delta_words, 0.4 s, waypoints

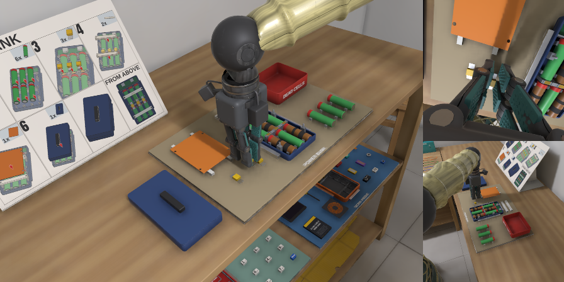R 19 510 569, 1 100 0, 73 -1 68, 11. Camera 556, -6 64 77, 100 9 0

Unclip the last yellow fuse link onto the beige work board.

R left 4 down 18 near 4 tipaway 0 close 11
